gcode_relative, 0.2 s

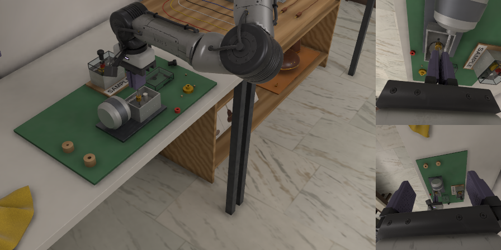R 609 1 370, 0 0 -100, 0 -100 0, 94. L 274 81 124, 0 0 -100, 0 -100 0, 5. Camera 950 783 833, -58 -46 -67, -61 79 -1

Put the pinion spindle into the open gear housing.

T2 G91 G1 X-0.1 Y0.0 Z-2.3 A0.0 B0.0 C0.0 S0.2
